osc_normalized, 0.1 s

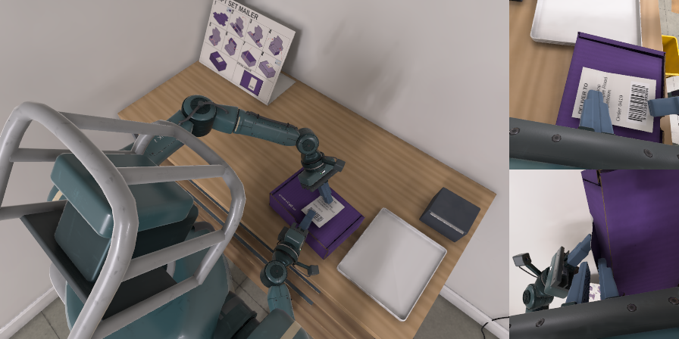R 441 -59 941, 98 15 -9, -9 -1 -100, 14. L 525 -63 939, -7 -58 -81, -99 13 -1, 0. Base. Camera 46 -220 1811, 39 38 -84, 67 -74 -2

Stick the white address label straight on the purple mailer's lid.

[-0.013, -0.003, 0.003, 0.000, 0.000, 0.000, 0.74, 0.000, 0.000, 0.000, 0.000, 0.000, 0.000, 1.00, 0.000, 0.000, 0.000]
